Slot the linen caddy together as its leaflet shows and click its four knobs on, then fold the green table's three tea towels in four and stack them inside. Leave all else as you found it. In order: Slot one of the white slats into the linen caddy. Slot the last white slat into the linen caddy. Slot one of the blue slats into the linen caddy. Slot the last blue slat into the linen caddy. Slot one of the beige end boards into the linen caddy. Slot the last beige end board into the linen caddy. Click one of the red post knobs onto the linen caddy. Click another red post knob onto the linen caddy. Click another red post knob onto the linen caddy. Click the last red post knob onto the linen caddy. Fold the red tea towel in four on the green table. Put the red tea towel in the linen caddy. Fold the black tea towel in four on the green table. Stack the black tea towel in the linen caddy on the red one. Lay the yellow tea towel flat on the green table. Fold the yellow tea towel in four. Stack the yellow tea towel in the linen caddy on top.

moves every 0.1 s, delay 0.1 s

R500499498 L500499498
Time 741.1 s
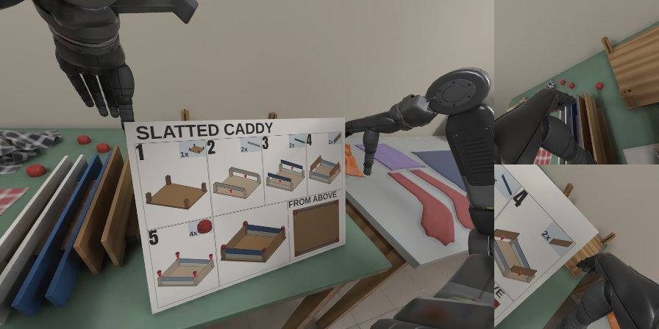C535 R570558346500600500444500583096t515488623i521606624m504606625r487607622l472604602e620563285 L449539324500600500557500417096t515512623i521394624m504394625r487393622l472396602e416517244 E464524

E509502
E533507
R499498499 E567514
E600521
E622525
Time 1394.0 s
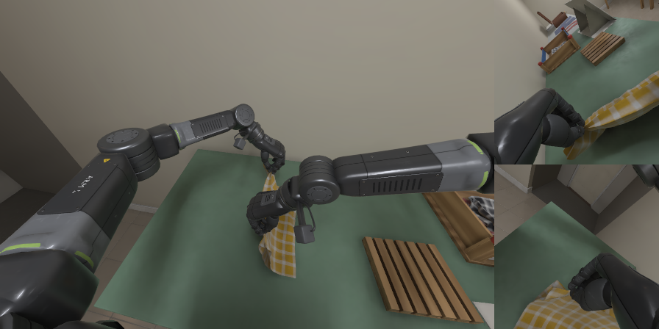C543 R507615307508600497404509526000t514545623i522553626m504549625r488547622l472549609e596535284 L520615364507600499402507519000t513460624i520448626m503450625r488453622l472451609e434564324 E512542

R484511502 L484510503500499498500
R484511502500501499500e480503511 L485511502
R485511502500501498500e481501510 L485511502500500498500
R486512502500500498500 L486511501
R486512502500500498500 L485511502500499498500
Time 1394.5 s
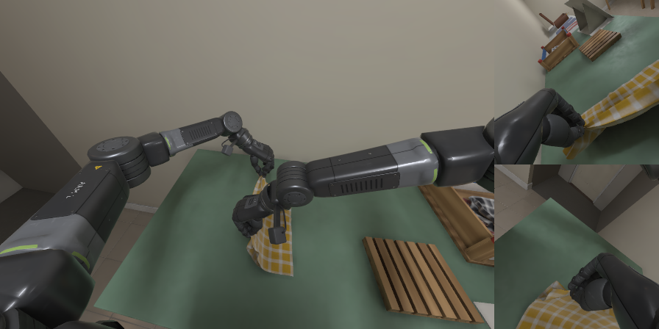C543 R500620308511599496404511527000t514545623i522553626m504549625r488547622l472549609e586537290 L512620366509600499402509519000t513460624i520448626m503450625r488453622l472451609e428568322 E512542

R486513502 L486513502
R486513502500500499500 L486513502499499499500
R487512501500500498500 L487512502499500499500
R487512501e485514507 L487512502500500498500
R487512502500500499500e489520506 L487512502
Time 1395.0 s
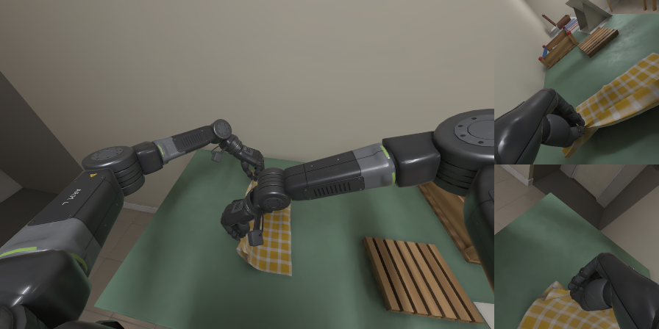C543 R492628310514599495405515526000t514545623i522553626m504549625r488547622l472549609e576541295 L505628367512599498402512518000t513460624i520448626m503450625r488453622l472451609e424573320 E512542

R487513501500500498500e487520506 L486512502500499498500e494506497
R487513501e482515506 L487512502
R486512502500501498500e482510505 L486512502500499499500
R486513502499501498500e482510504 L486513502500499498500
R486512502499500498500e482516504 L485512502500499497500
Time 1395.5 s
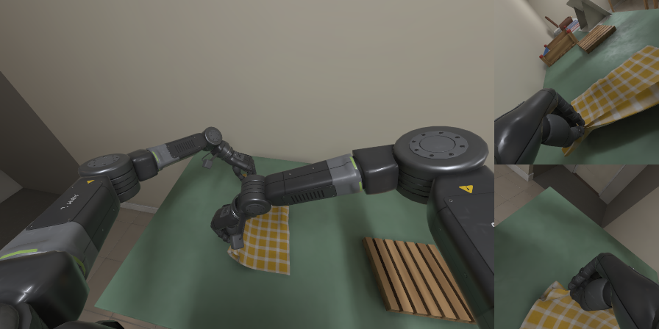C543 R485635312518598495405518527000t514545623i522553626m504549625r488547622l472549609e568550298 L498635369515599498403516517000t513460624i520448626m503450626r488453622l472451609e420577318 E512542

R486511501500500498500e486523503 L486511501e497505497
R486511502500500497500e486526502 L486510502500499498500e498506497
R486513502499500497500e484528501 L486513502499499498500
R485512502500500498500e483526500 L485512502500499497500
R485511502500500498500e485527498 L485511502500500497500
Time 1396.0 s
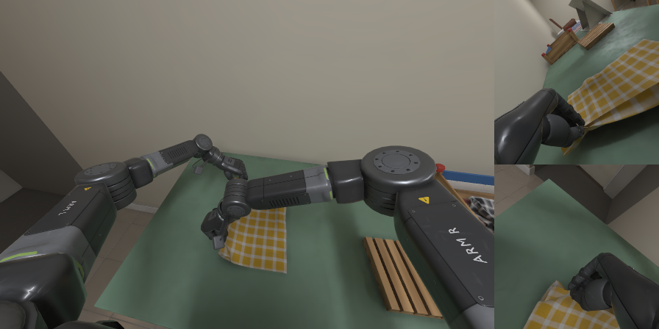C543 R477642314523597492407524527000t514545623i522553626m504549625r488547622l472549609e560561299 L489642371520598497403520515000t513460624i520448626m503450626r488453622l472451609e418581316 E512542

R486511502500501497500e484525497 L486511502500500497500
R486512501499501497500e482525496 L487511502500499498500
R486511502500500498500e483525495 L486511502500499498500
R486509502500500498500e483524494 L486509502
R488508501e485521494 L488508501500500499500
